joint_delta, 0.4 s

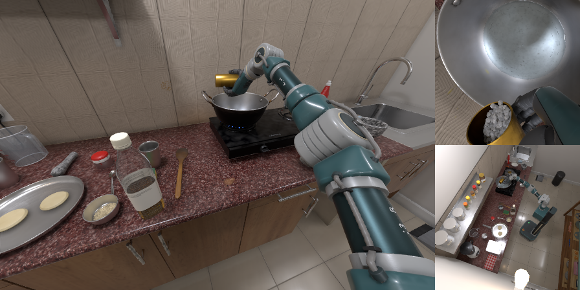R joints 103 11 -68 30 -89 61 -20, 848 -31 1152, 80 61 2, 2 1 -100, 50, tips 15 12 124, 20 76 126, 3 77 126, -13 76 122, -28 67 109. Torso joints 556. Base. Head 2 35. Camera 144 1 1295, 82 3 -58, 4 -100 0

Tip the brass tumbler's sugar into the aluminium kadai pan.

R463524562506564473511485t503540489i499475493m501484496r501495499l500500500 B500500500
